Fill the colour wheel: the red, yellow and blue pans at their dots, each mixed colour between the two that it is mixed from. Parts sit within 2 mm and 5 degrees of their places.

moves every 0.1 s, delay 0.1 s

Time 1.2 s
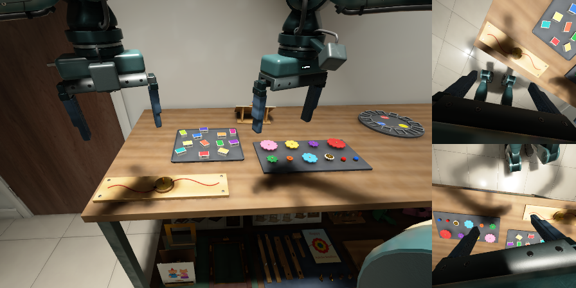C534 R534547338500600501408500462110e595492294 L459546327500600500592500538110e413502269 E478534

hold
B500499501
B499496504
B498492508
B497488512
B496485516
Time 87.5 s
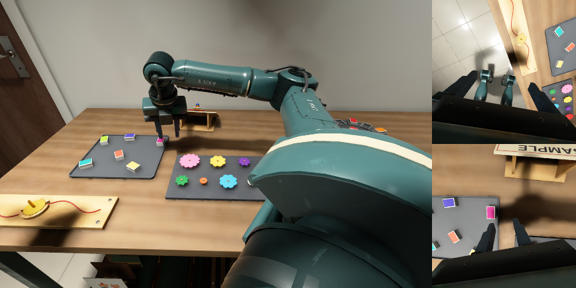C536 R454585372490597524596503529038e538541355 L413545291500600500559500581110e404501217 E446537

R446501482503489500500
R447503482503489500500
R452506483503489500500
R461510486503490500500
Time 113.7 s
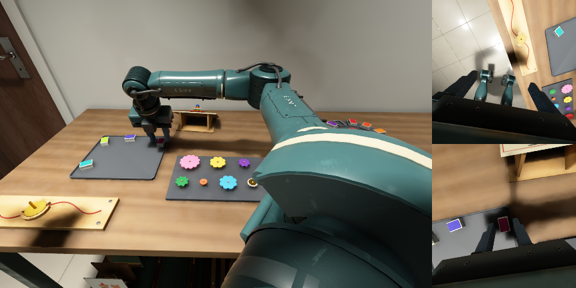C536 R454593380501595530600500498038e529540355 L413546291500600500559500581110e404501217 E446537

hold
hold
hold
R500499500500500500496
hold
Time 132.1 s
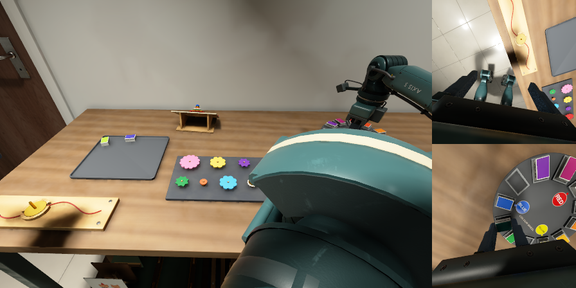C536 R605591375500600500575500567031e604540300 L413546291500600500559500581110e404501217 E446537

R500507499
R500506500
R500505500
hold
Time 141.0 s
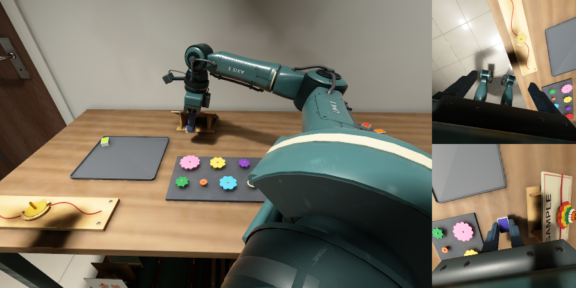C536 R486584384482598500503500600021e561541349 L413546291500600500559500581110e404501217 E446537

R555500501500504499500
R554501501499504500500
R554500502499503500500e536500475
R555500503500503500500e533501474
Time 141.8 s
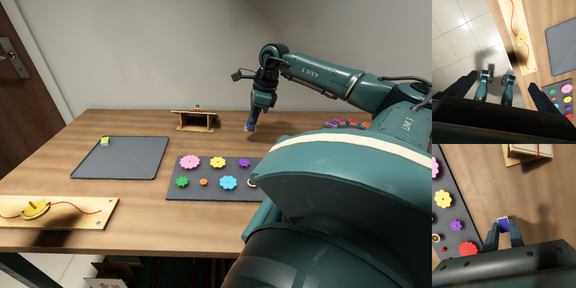C536 R537584387483599502515500599021e590540327 L413546291500600500559500581110e404500217 E446537

R554500507500504500500
R555500507500504500500
R555500507500504500500
R554500508501504500500e508502489
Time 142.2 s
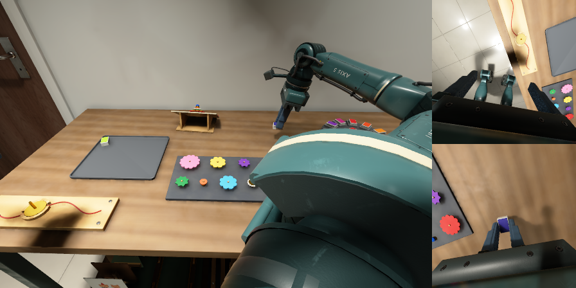C536 R558584390483598503520501598021e596540319 L413546291500600500559500581110e404501217 E446537

R554500508501503499500e505503492
R556500509500504499500
R555500509500504500500
R551503509501504500500
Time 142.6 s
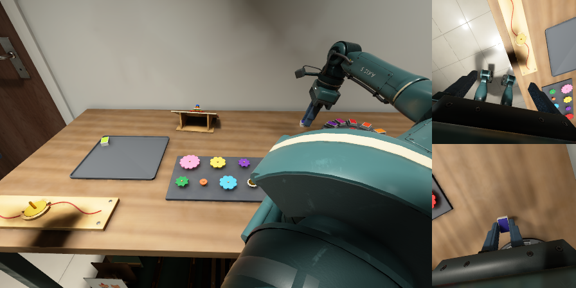C536 R581584393483598504525501597021e597540317 L413546291500600500559500581110e404501217 E446537

R547507508501504499500
R538510507500503499500
R526510506500502499500
R516508504500502499500
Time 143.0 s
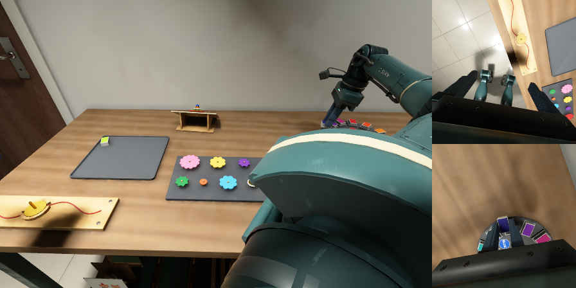C536 R598588396483598505530501595021e595540319 L413546291500600500559500581110e404501217 E446537

R509505502
R504502501
hold
hold
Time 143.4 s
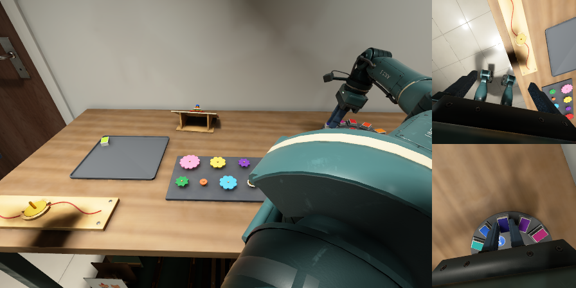C536 R600589397484599505531501595021e595540320 L413546291500600500559500581110e404501217 E446537

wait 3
R500502498
R501504497
R501505498
R501505500
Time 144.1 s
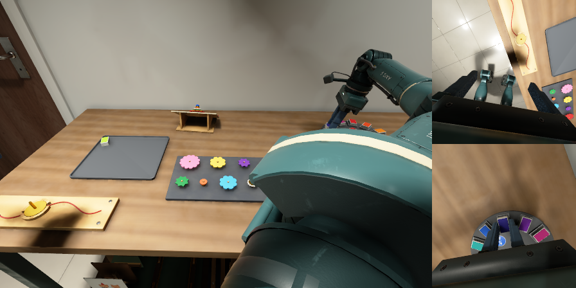C536 R601590396484599505531500595021e595540319 L413546291500600500559500581110e404501217 E446537

R500505500
R500506500
R500506500
R500504500e501504501
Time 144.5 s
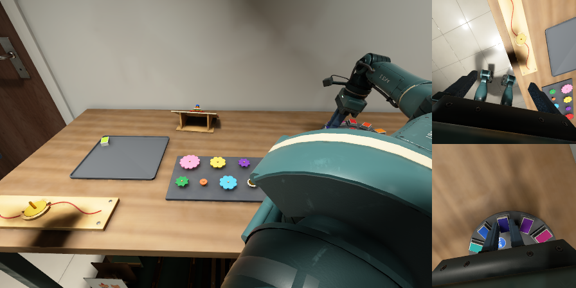C536 R601593396484599505531501595021e595541319 L413546291500600500559500581110e404501217 E446537

R500502500e500503501
Re499502501
hold
hold
R500501500500500500510
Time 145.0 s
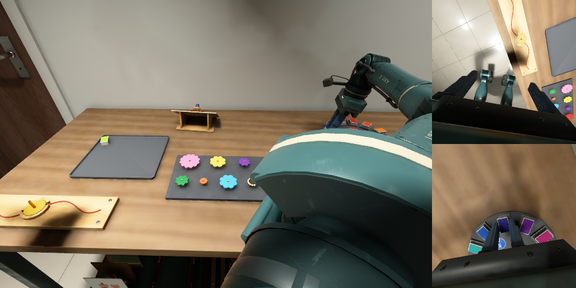C536 R601592396484599505531501595021e595541320 L413545291500600500559500581110e405500217 E446537

hold
hold
hold
R500496500
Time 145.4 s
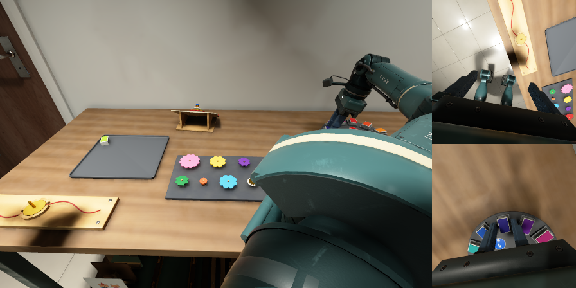C536 R601593396484599505531501595031e595541319 L413545291500600500559500581110e405500217 E446537

R500489500
R494486499500501500500
R483488498500504500500
R471491498500506500500
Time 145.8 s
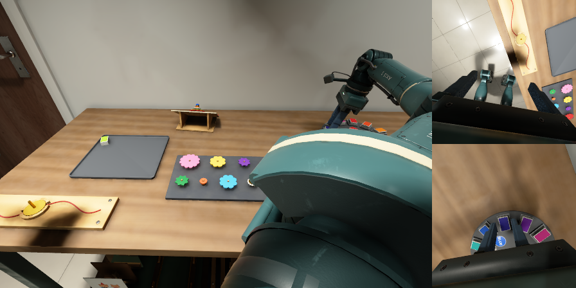C536 R599588396484599505532501595031e596540318 L413545291500600500559500581110e405500217 E446537

R459492497500507500500e505501492
R450494496500507500500e504503494
R446498496501507500500e502502497
R444500496501507501500e500501502
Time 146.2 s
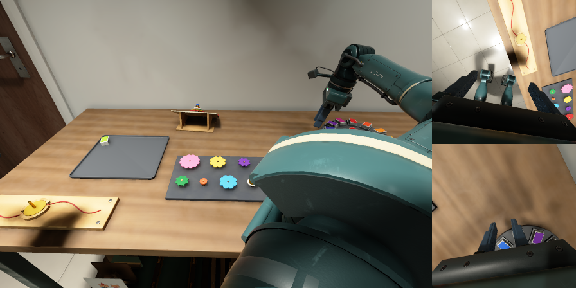C536 R580586395485599508542499591031e597541316 L413546291500600500559500581110e404500217 E446537

R445500495500507501500e497500505
R444500495500507501500e494499511
R444500496500508501500e492499513
R444500496500508501500e490499516
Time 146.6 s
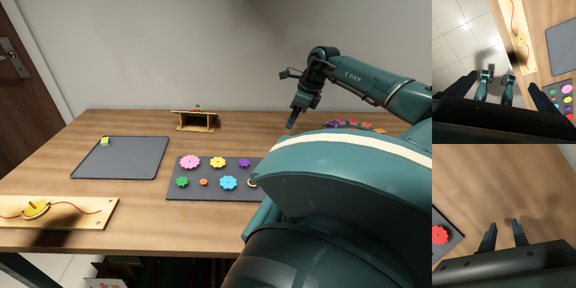C536 R553586392485598511552498585031e595540319 L413546291500600500559500581110e404501217 E446537

R444500496501507500500e487500519
R444500496501507500500
R445500496501507501500
R445500496500507501500
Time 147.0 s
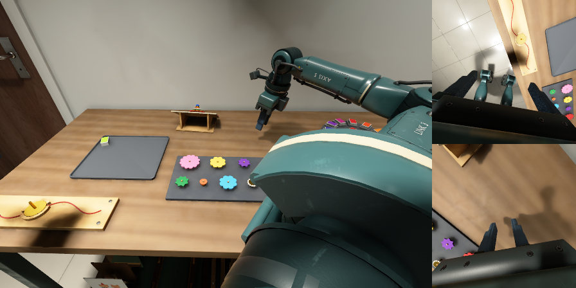C536 R532586391486598514560497580031e589540328 L413546291500600500559500581110e404501217 E446537

R444500495500508501500
R446500496501508501500
R445500496501507501500
R446500496501507501500
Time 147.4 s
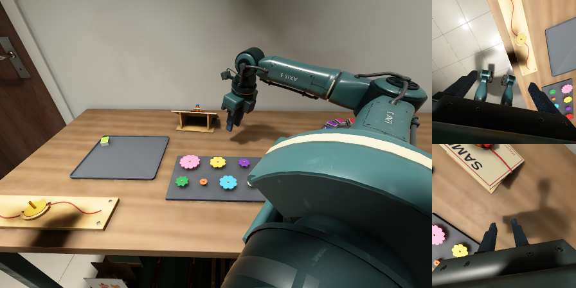C536 R505586389487598517570497572031e576540340 L413546291500600500559500581110e404500217 E446537

R444500496501507501500
R445499496501507501500
R444500496501507501500e455499521 Le500500501
R445500496501507501500
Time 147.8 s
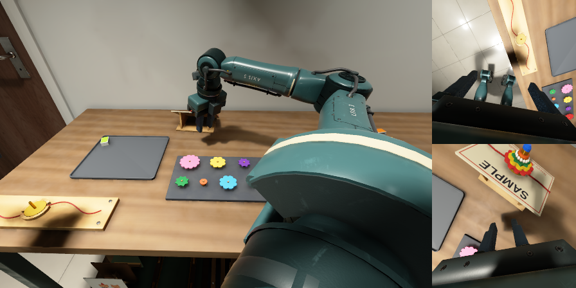C536 R484586387487597519576497565031e558541350 L413546291500600500559500581110e404500217 E446537

R444499496501507501500
R446500496501507501500
R444500496502507501500
R445500497502507501500
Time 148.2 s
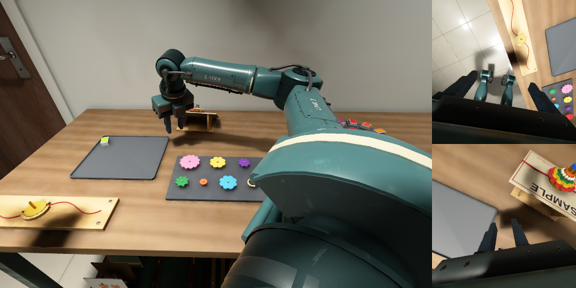C536 R460586385488597521583498556031e536541355 L413546291500600500559500581110e404501217 E446537

R444500496501507502500
R445499496501507502500
R445499496502507502500
R445501497502507502500
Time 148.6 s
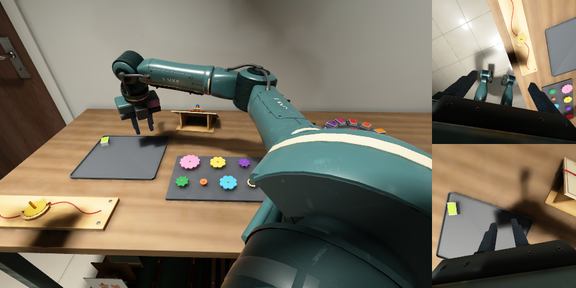C536 R435586383489596524588498547031e512540353 L413546291500600500559500581110e404501217 E446537

R446503497502507502500
R450506497502507501500
R459510497501506501500
R471511499501505502500
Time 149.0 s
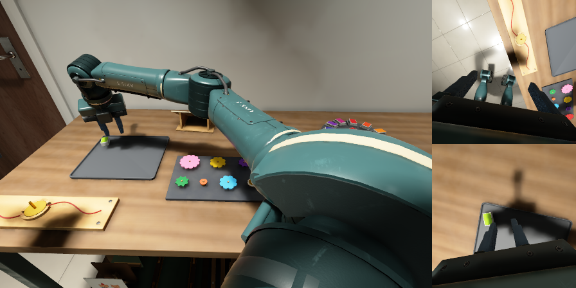C536 R413588381490596527593499537031e489541343 L413546291500600500559500581110e404501217 E446537

R483509500
R493504501501501501500
R498501501
hold
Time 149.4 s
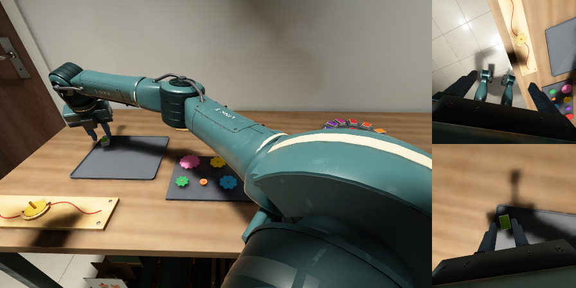C536 R407591381489595529594500534031e483542340 L413546291500600500559500581110e404501217 E446537

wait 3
R501504501
R501507502500501500500
R501509502
R500509500
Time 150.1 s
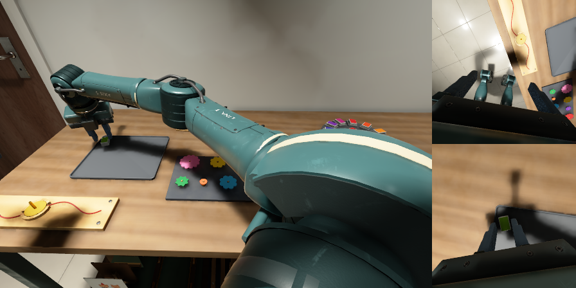C536 R407593381490595529594500533031e484543340 L413546291500600500559500581110e404501217 E446537

R500506500
hold
hold
hold
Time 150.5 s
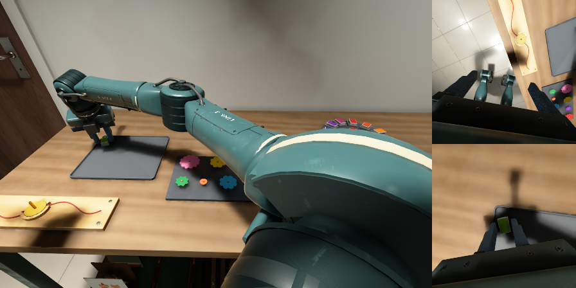C536 R407595381490595529594500533031e484543340 L413546291500600500559500581110e404501217 E446537

R500500500500500500496
hold
R500500500500500500496
hold
R500500500500500500496
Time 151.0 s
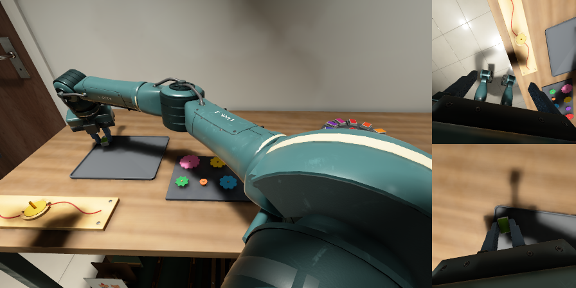C536 R407595381490595529594500533023e484543340 L413546291500600500559500581110e404501217 E446537

hold
R500500500500500500496
hold
R500494500
R500484500
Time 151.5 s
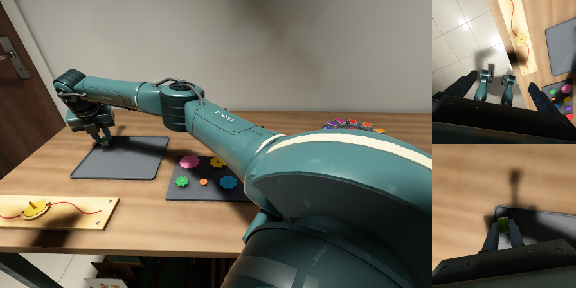C536 R407595381490595529594500533021e484543340 L413546291500600500559500581110e404501217 E446537

R506479500
R515482500
R528486501
R540488501499501500500
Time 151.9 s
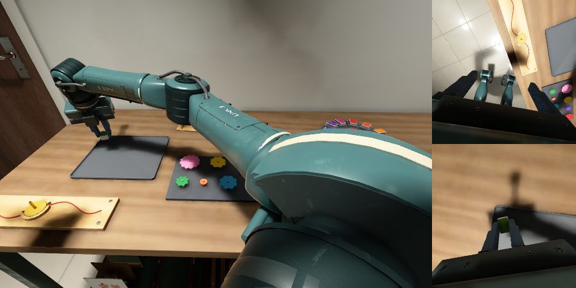C536 R411587382489595529594500533021e492540345 L413546291500600500559500581110e404501217 E446537

R549491501
R553496500499501499500
R554500500
R556501501500501499500
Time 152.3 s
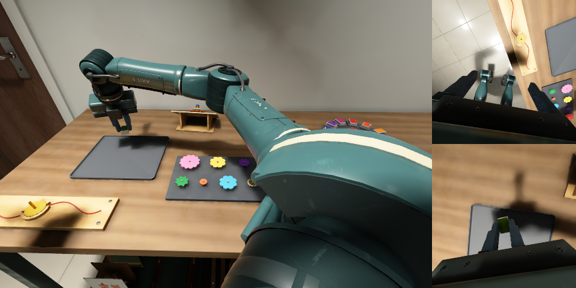C536 R432583382490595529595500532021e515540354 L413546291500600500559500581110e404501217 E446537

R555501501e556499505
R555501501499501500500e554499502
R555501500499501500500e553500497
R555501500
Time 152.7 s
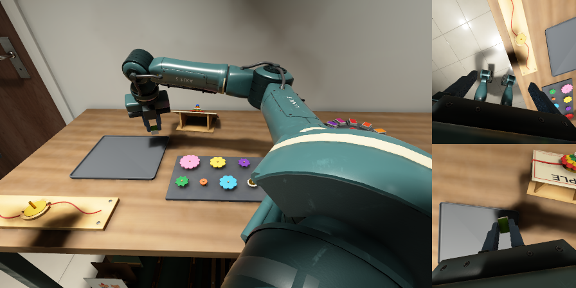C536 R456584383490595529595501531021e539540355 L413546291500600500559500581110e404501217 E446537

R555501499500501499500
R555500499
R555500499499501500500
R554500499499502500500
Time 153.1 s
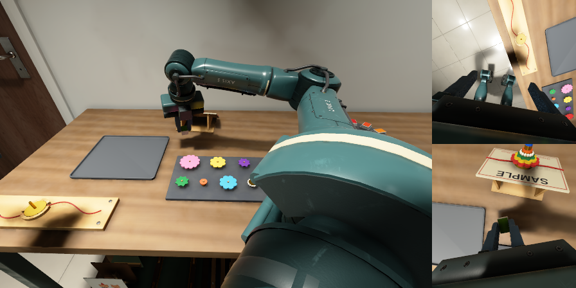C536 R483584382491595529596500529021e561540349 L413546291500600500559500581110e404501217 E446537

R554500499
R554500498
R555500497500501500500
R555500497e541501466
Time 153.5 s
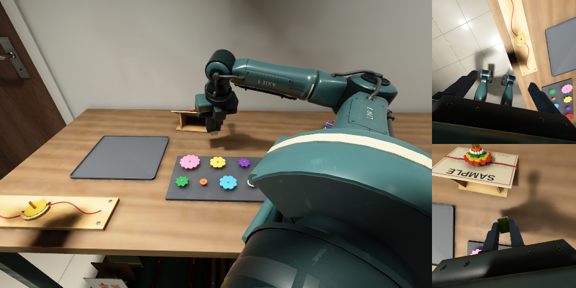C536 R504584382491595529596500528021e581540336 L413546291500600500559500581110e404501217 E446537

R554500497500501500500e535503464
R554501497e532503462
R554501496500501500500e529502461
R554500495e525501460
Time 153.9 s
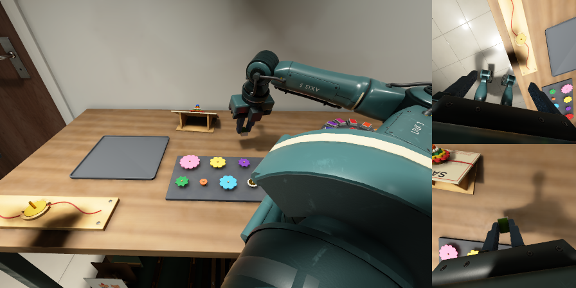C536 R530584380491595530596501527021e595541319 L413546291500600500559500581110e404501217 E446537

R554499495500501500500e522502459
R554500495e517504462
R555500495500501500500e514504463
R553500494500502500500e512504464
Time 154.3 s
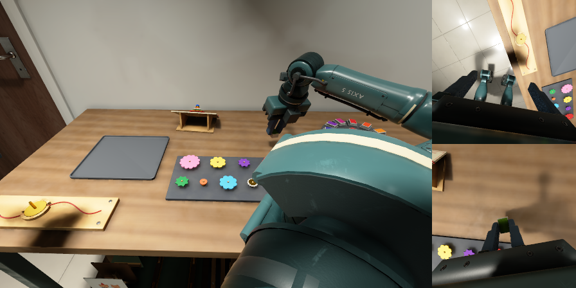C536 R554584378492595529597501525021e603543302 L413546291500600500559500581110e404501217 E446537

R553500494e508504469
R554500494e506503472
R554500493500501499500e505502472
R554500493e503504477
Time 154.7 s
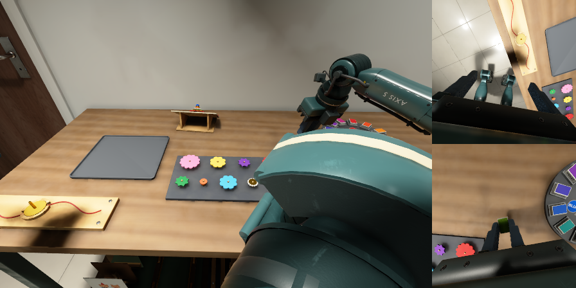C536 R575584376492595529597501524021e607544289 L413546291500600500559500581110e404500217 E446537

R553500493500501500500
R554501493500501500500
R554500493
R554500492501501499500e500503490
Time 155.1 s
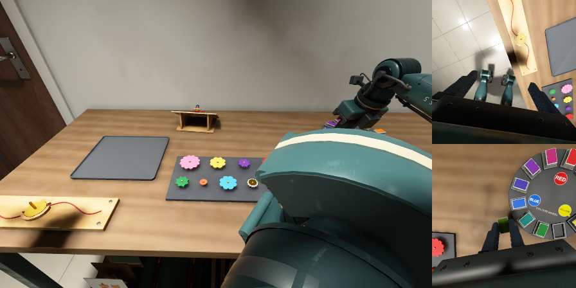C536 R598584373493595529597501523021e607545281 L413546291500600500559500581110e404501217 E446537

R551502492e500504494 Le499503501
R546507493500501500500e500503498
R537509495500501500500e500504501
R526509497
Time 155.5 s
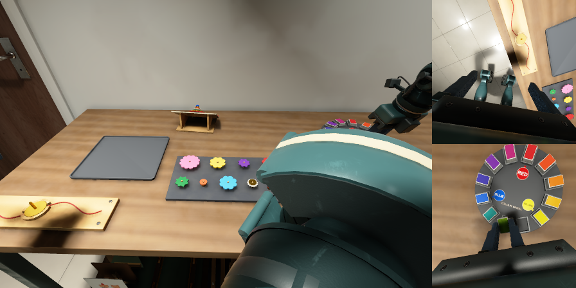C536 R619586369493595530598501521021e607547280 L413546291500600500559500581110e404501217 E446537

R516508498500501499500
R508505499
R504502499
hold
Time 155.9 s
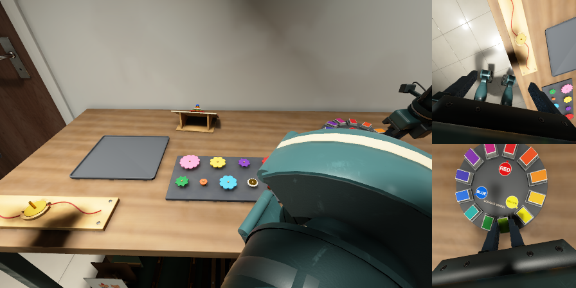C536 R625589368494595530598500520021e607547280 L413546291500600500559500581110e404501217 E446537

R500500500
hold
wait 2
R501504500
R502507500
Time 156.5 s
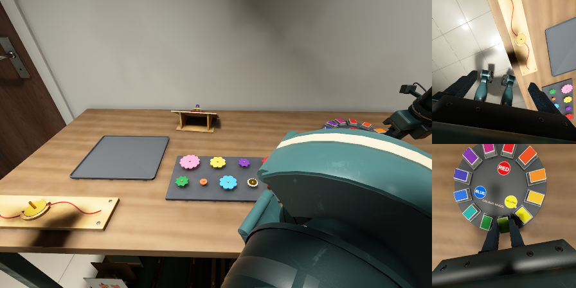C536 R626589368494595530598500521021e607547280 L413546291500600500559500581110e404501217 E446537

R501508500
R500507500
R500506500
R501505500
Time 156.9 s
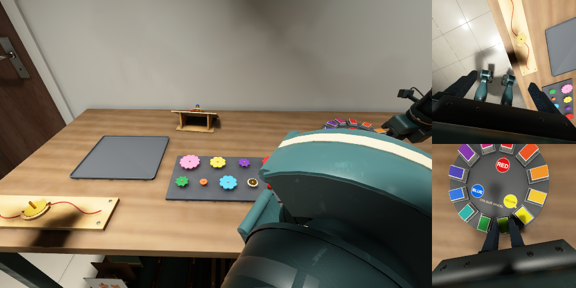C536 R626592368494595530598500521021e607548280 L413546291500600500559500581110e404501217 E446537

R500504500
hold
hold
R500501500499500500517
hold
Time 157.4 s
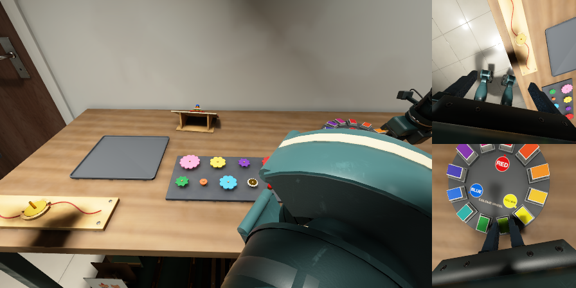C536 R626593368494595529598500521021e607549280 L413546291500600500559500581110e404501217 E446537

hold
hold
hold
hold
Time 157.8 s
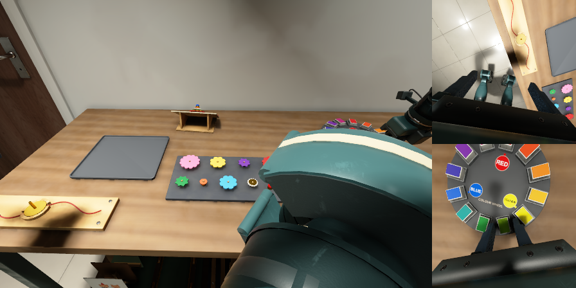C536 R626593368494595529598500520038e607549280 L413546291500600500559500581110e404501217 E446537

R500494500
R500483500
R500475500500502500500
R500473501500505500500
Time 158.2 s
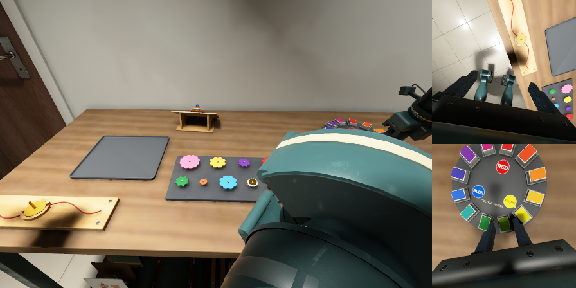C536 R626587368494595529598500519038e607545281 L413546291500600500559500581110e404501217 E446537

R500469502500509500500e500489502
R501461503500511500500
R500454503500511500500
R500451504500511500500
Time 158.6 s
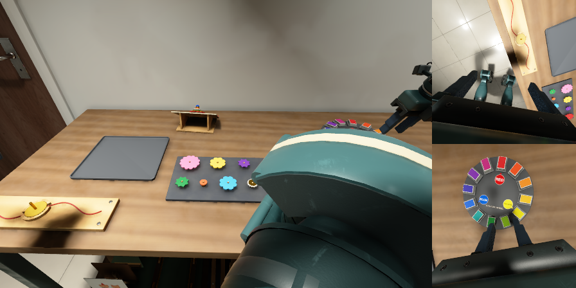C536 R626571369499595530600500505038e607538282 L413547291500600500559500581110e404501217 E446537

R500454504500511500500
R500459503500511500500
R500469502501509500500
R500481502501506500500
